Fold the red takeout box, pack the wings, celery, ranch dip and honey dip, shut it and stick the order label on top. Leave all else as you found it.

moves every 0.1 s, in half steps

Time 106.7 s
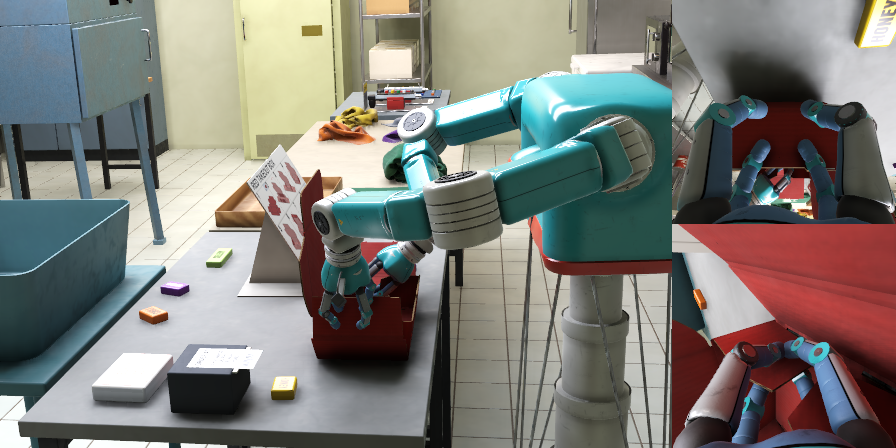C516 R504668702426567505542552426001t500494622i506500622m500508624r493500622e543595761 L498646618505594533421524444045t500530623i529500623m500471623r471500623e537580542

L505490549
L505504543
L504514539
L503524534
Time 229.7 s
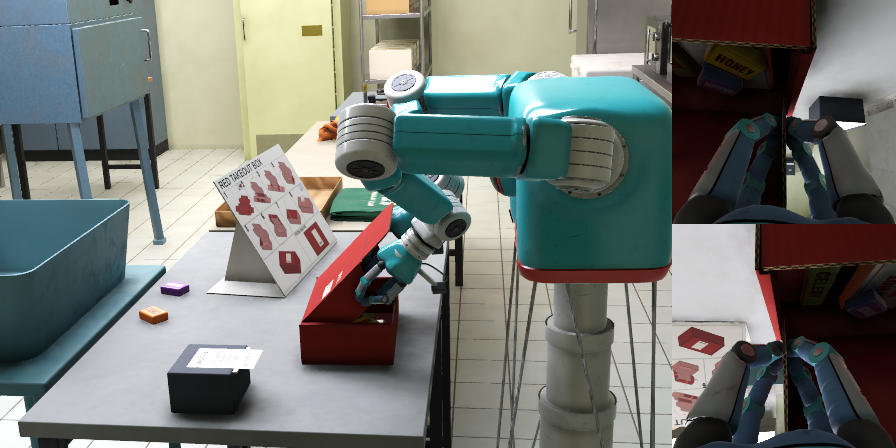C516 R509646694430571505443448437001t500493622i507500623m500508623r493500622e535573754 L506647636430571508545553428001t500507622i507500623m500493622r492500622e508564585

R514530504510492515500i471498477r529499475e492534488 L512530492492508515500i470497475r527496480
R510520502506494508500i471498477r529498475 L507520496494506508500i470497475r527496480
Ri471498477r529498475 L504508499i470496475r527496480
Ri471498476r530498475 Li470496475m500525481r527496480
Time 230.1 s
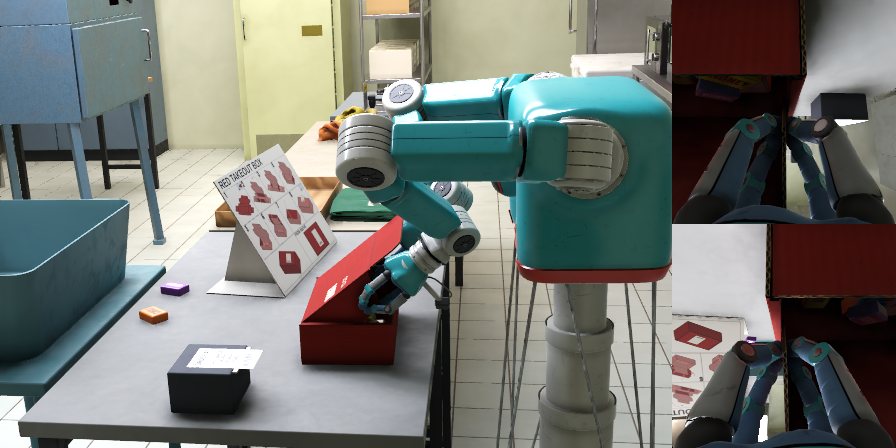C516 R510649694425566505448446433001t500493622i507500623m500508623r493500622e535578752 L506650635425566509539554425001t500507622i507500623m500493622r492500622e508569590

Ri471498476r530498475 Li470496475r527496480
Rt500516490i477499484m500478486r524499483 Li470496474r526496480
Rt500506497i491499495m500492496r509499495 Li470496474r526496480
Rt500499500i501500500m500501500r499500500 Li470496474r526496480
Rt500498500i502500500m500502500r498500500 Li470496474r526496480
Rt500497500i503500500m500503500r497500500 Li470496474r526496480
Rt500496499i504500499m500504499r496500499 Li470496474r526496480
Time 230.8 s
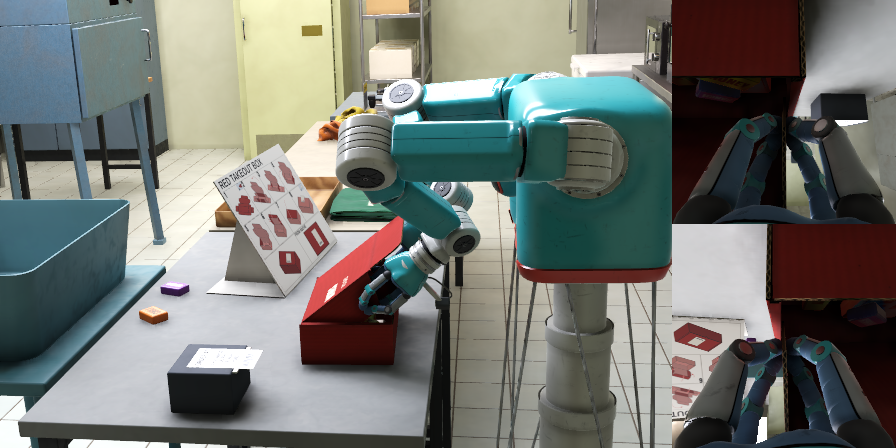C516 R511649694425566505448447433007t500490623i510500624m500510623r490500623e535578752 L507650635425566508539553425001t500507622i507500623m500493622r492500622e508569590

Rt500490500i511500500m500510500r489500500 Li470496474r526496480
Rt500489500i510500500r488500500 Li470496474r526496480
Rt500493500i507500500r492500500 Li469496474r526496480
Rt500498500m500503500r497500500 Lt500479484i469496473r526496480
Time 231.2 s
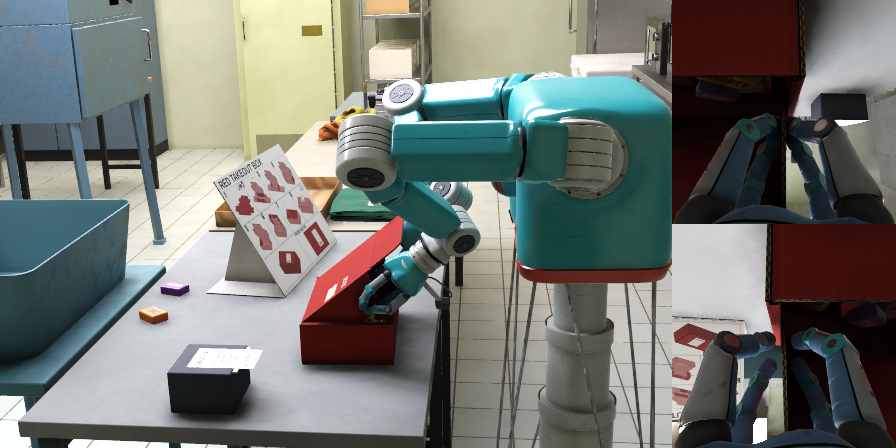C516 R511650694426567505448447433024t500480623i519500623m500518623r481500622e535578752 L507650635425566508539553425001t500507622i507500623m500493622r492500622e508569590

Rr500500501 Li469496473r526495480
Li469496474r526495481
Li469496474r526495481
Li469496474r526495481
R506498500 Li469496474m500525482r526495481
R524496498502500499500 Li469496474r526495481
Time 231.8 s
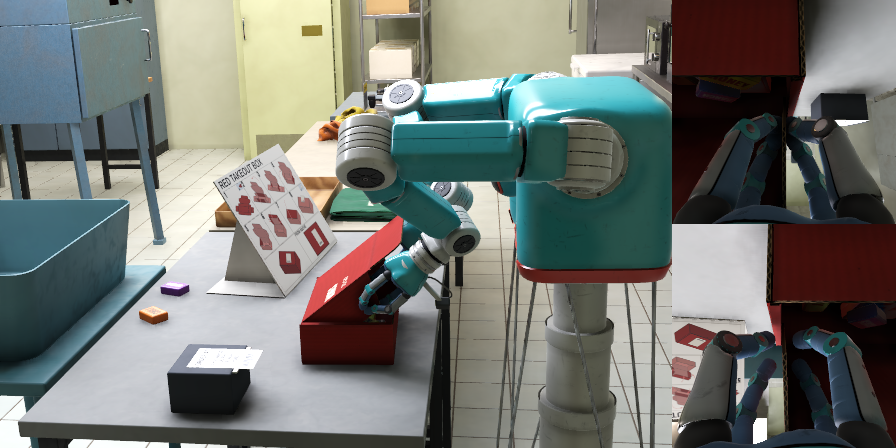C516 R511650694426567505448447433027t500480623i520500623m500520623r480500623e535578752 L507650635426566508539553425001t500507622i507500623m500493622r492500622e508569590

R547496494500502497500 Li469496474r526495481
R557496493499502496500 Li469496474r526495481
R554494499499500493500e499514490 Li469496473r526495481
R535486525502498480500e511468528 Li469496473r526495481
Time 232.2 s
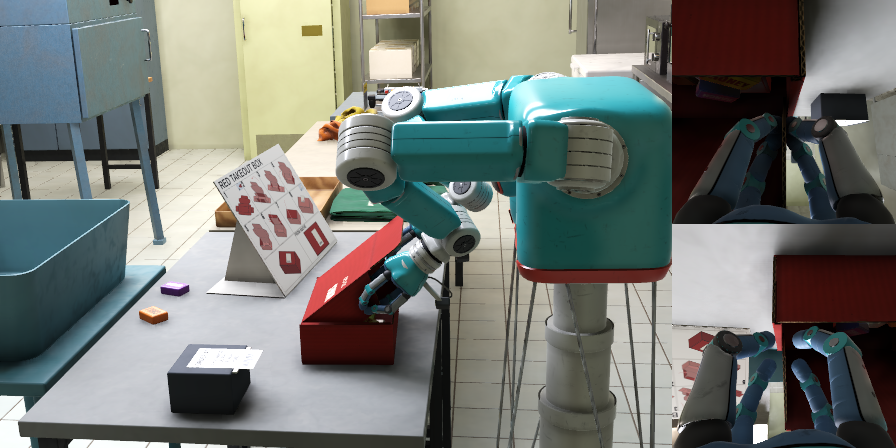C516 R522649693428570506445449434027t500480623i520500623m500520623r480500623e534581750 L507650635425566508539553425001t500507622i507500623m500493622r492500622e508569590

R516480552504494465500 Li469496473r526495481
R499480564506486455500 Li469495473m499524482r526495481
R489484562508478451500 Li469495473r526495481
R483486557510474450500 Li469495473r526495481
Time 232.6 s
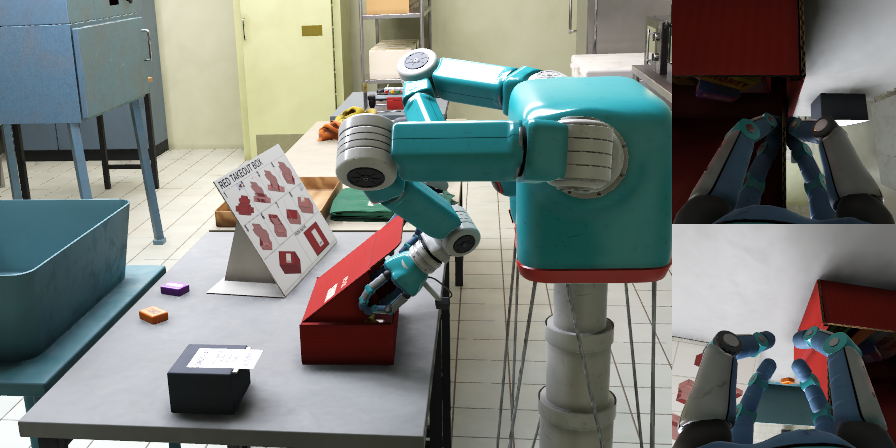C516 R523646707457590504440475424027t500480623i520500623m500520623r480500623e544562766 L507650635425566508539553425001t500507622i507500623m500493622r492500622e508569590

R482486550509474455500 Li469495473r526495481
R489490528504484473500 Li469495473r526495481
Li469495473r526495481
Li469495473r526495481
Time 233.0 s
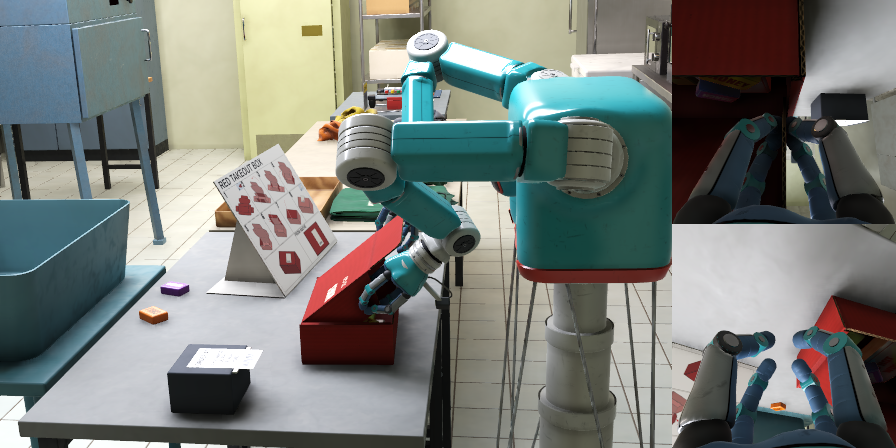C516 R521645712472596502445486418027t500480623i520500623m500520623r480500623e549553769 L507650635426566508539553425001t500507622i507500623m500493622r492500622e508569590

Li469495473r526495481
R500492500500496500500t500495500i505500500m500505500r495500499 Li469495473r526494481
R490462501496474495500t500487500i513500500m500513500r487500499e522460507 Li469495473m499524483r526494481
R480428501491452489500t500479500i521500500m500521500r479500500e544428515 Li469495473r526494481
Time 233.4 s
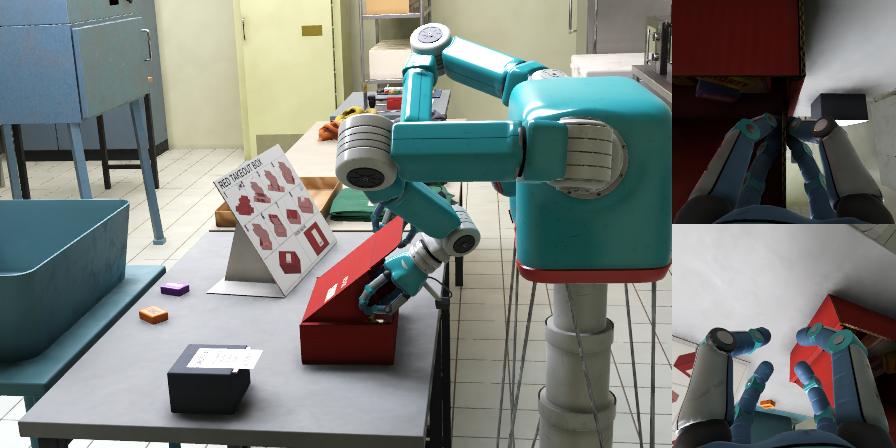C516 R520639712475597497456486411042t500472623i527500623m500527623r473500623e551549770 L507650635426566508539553425001t500507622i507500623m500493622r492500622e508569590

R476412502490442488500t500475500i526500500m500526500r474500500 Li469495473r526494481
R474412501488440489500t500474500i528500500m500528500r472500500 Li469495473r525494482
R473414496488440489500t500473500i529500500m500529500r471500500 Li469495472r525494481
R472414482491432489500t500477501i526500500m500526500r474500500 Li469495472m499524483r525494481
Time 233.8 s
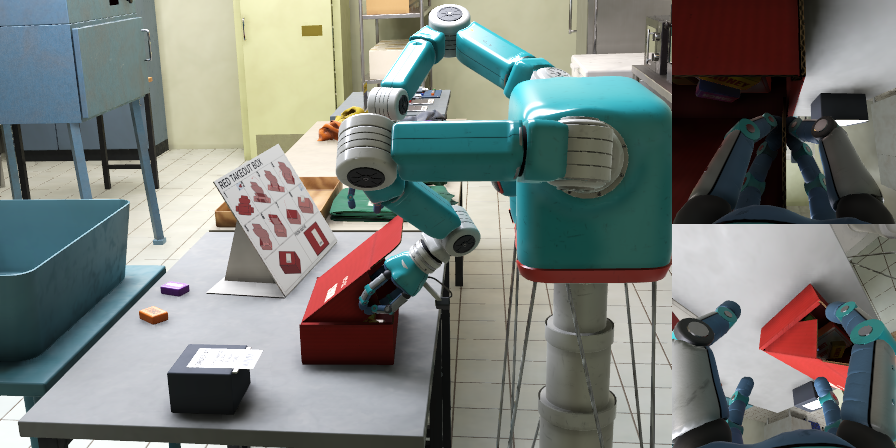C516 R514620712488597480497480402108t500438624i560500624m500560624r440500624e561539774 L507650635425566508539553425001t500507622i507500623m500493622r492500622e508569590

R471422459497428490500t500486500i517500499 Li469495472r525494481
R472450427506436495500t500492499 Li469495472r525494481
R474480401511446501500t500497499 Li469495472r525494481
R477496393515452505500 Li469495472m499523483r525494481
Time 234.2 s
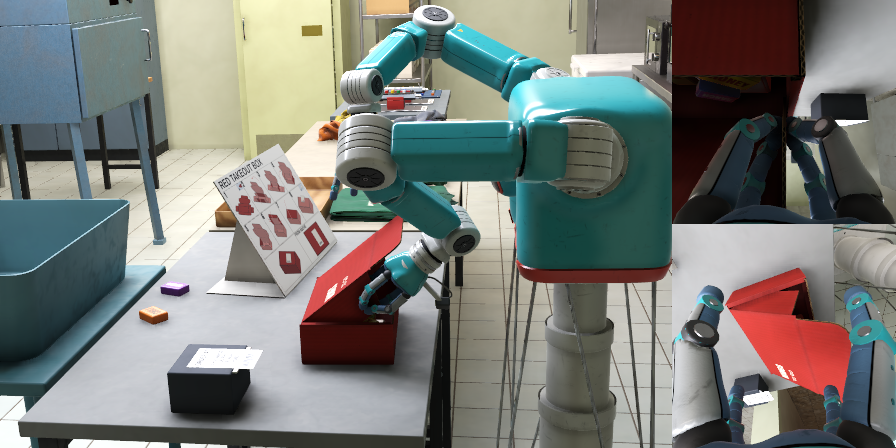C516 R508612694500599483541484410126t500427623i572500623m500573623r427500623e550538763 L507650635426566508539553425001t500507622i507500623m500493622r492500622e508569590

R479502395515456505500e433498394 Li469495472m499523483r525494481
R481508401515462505500e443500391 Li469495472m499523483r525494481
R484516411517470504500e454506397 Li469495472r525494481
R490528435515484503500 Li469495472r525494481
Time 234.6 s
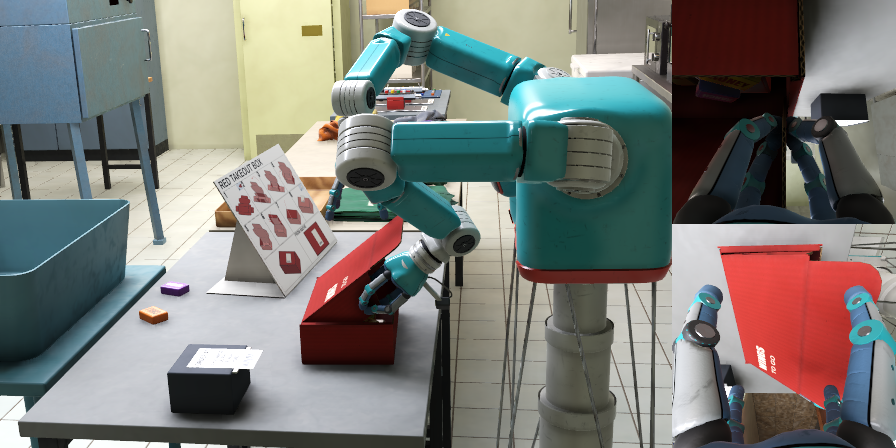C516 R504614676500600494562495422126t500427623i572500623m500573623r427500623e537539739 L507650635426566508539553425001t500507622i507500623m500493622r492500622e508569590

R496532459511494501500 Li469495472m499523484r525494482
R500520482506498500500 Li469495472m499523484r525494482
Li469494472m499523484r525494482
Li469494472m499523484r525493482
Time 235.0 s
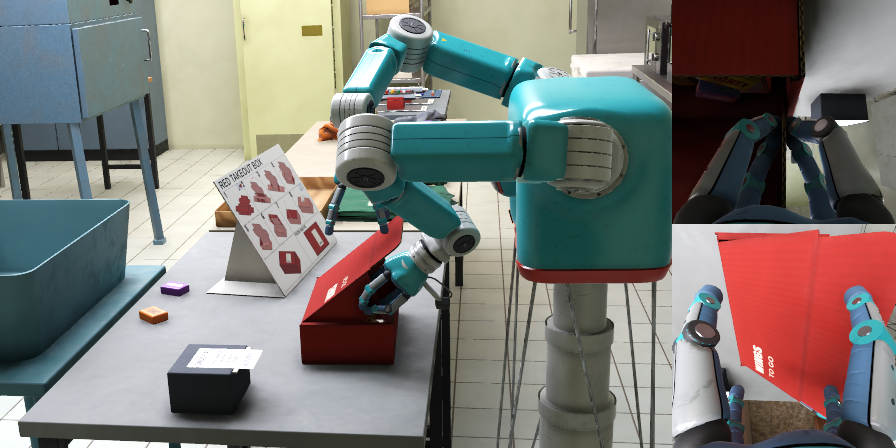C516 R503619670500600500565500424126t500427623i572500623m500573623r428500623e534541731 L507650635426566508539553425001t500507622i507500623m500493622r492500622e508569590

Li469494472m499523484r525493482
Li469494472m499523484r525493482
Li469494472m499523484r525493482
Li469494472m499523484r525493482
Li469494472m499523484r525493482
Li469494472m499523484r525493482
Li469494472m499523484r525493482
Li469494471m499523484r525493482
Lt500480485i469495472m499522485r524495483
Lt500490494i484498489m500511494r512497493
Lt500501500i500500501m500500501r500500501
Lt500502500i502500500m500498500r498500500
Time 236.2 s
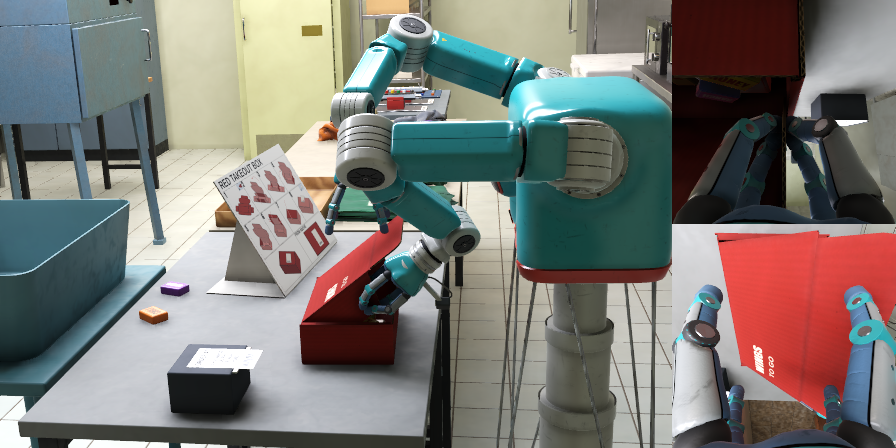C516 R503619670500600500564500424126t500427623i572500623m500573623r428500623e534541731 L507650635426566508539553425002t500508622i507500623m500493623r492500622e508569590

Lt500502500i502500500m500497500r497500500
Lt500503499i503500499m500497499r496500499
Lt500509500i511500499m500490500r491500500
Lt500511500i513500499m500489500r489500500
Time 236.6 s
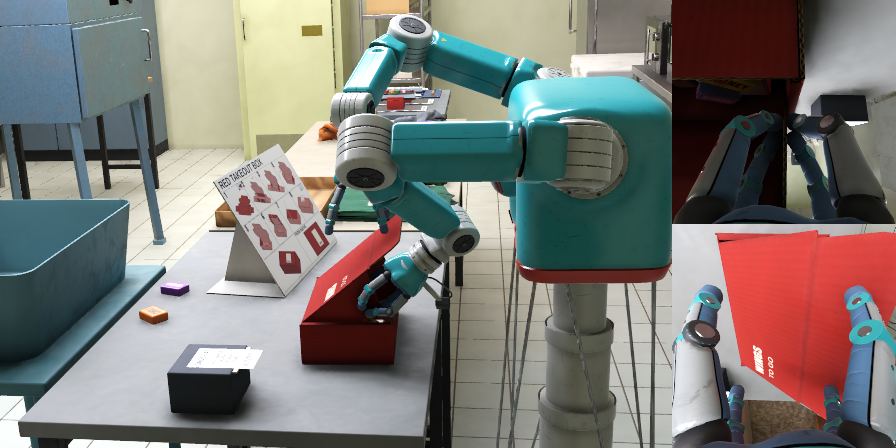C516 R503619670500600500564500424126t500427623i572500623m500573623r428500623e534541731 L507651635426567508539552424012t500513622i512500623m500488622r486500622e508569589

Lt500510500i509500500m500492500r491500501
Lt500503501i504500501r497500501
Lt500499501i500500501m500499501
hold
Lr501500500
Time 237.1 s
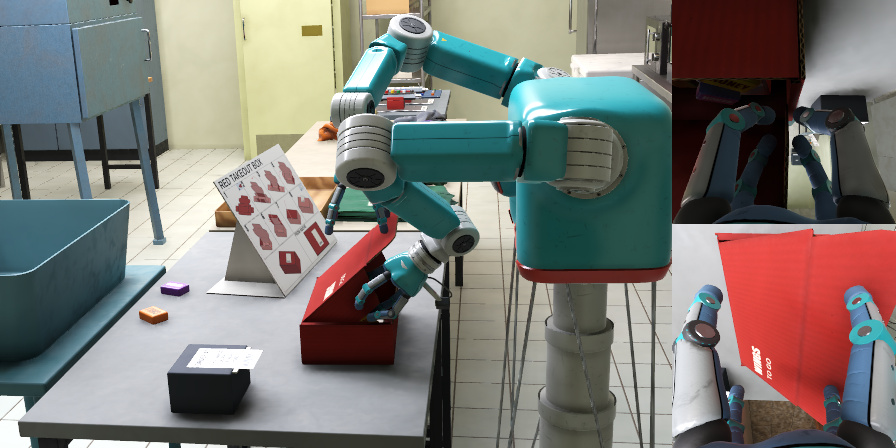C516 R503619670500600500564500424126t500427623i572500623m500573623r428500623e534541731 L507651635426567508539552424026t500520623i520500623m500480623r480500623e508569589

hold
hold
L516496497
L542496493500500497500
L556496492
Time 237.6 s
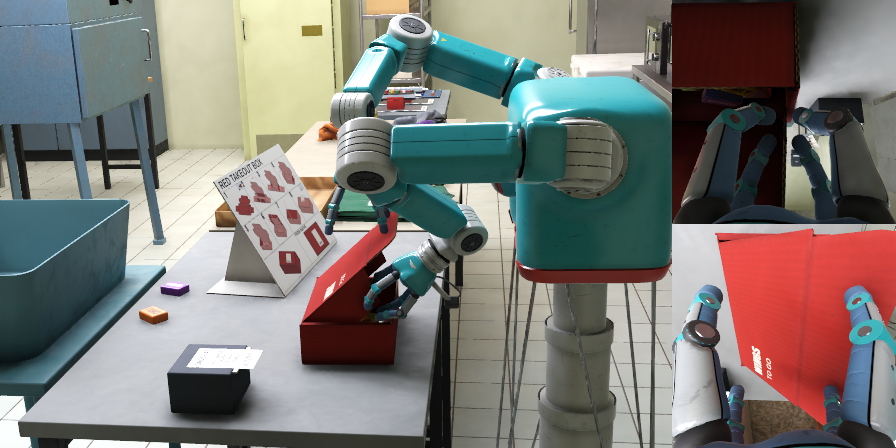C516 R503619670500600500564500424126t500427623i572500623m500573623r428500623e534541731 L512650634427568508540552424026t500520623i520500623m500481624r480500623e508570590

L559496492499500496500
L542492475495500485500e498494488
Re500500500 L515484450491504471500e495448436
L494480437488512461500e501416394
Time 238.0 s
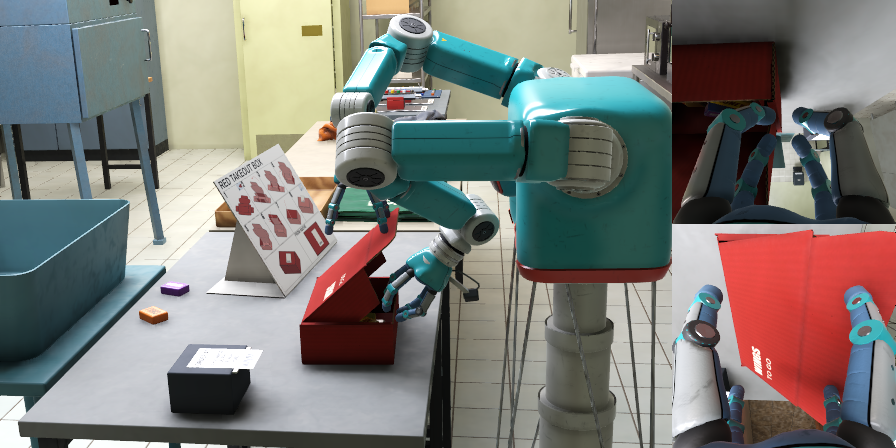C516 R503619670500600500564500423126t500427623i572500623m500573623r428500623e534541731 L519649626439579506545541421026t500520623i520500623m500481624r480500623e507568586

L482480439484520456500e515404382
L475484445482524455500e528406392
R501498502 L471486451482526455500
L479488466487520466500
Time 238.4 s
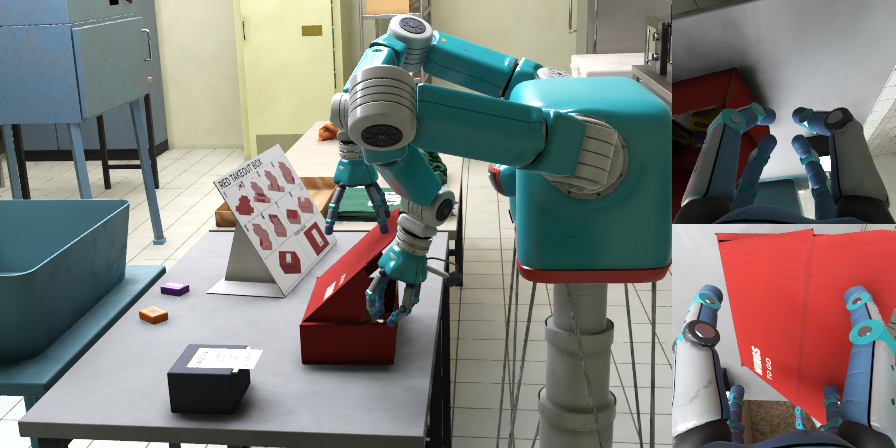C516 R503619670500600500564500424126t500427623i572500623m500573623r428500623e534541731 L514646614469595503540516410026t500520623i520500623m500481624r480500623e513548563

L492492488495510485500
L502496499
hold
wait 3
L501500502
